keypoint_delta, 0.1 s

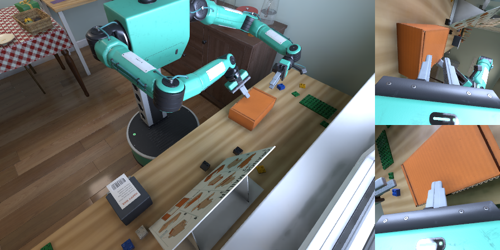R 281 711 773, 59 79 -16, -75 47 -47, 0. L 413 687 822, -59 39 -71, -26 -92 -30, 24. Base. Camera 804, -2 77 64, 100 2 0

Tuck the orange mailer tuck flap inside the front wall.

R491469496525481495470516475 L508484486488524520499520520 B500500500
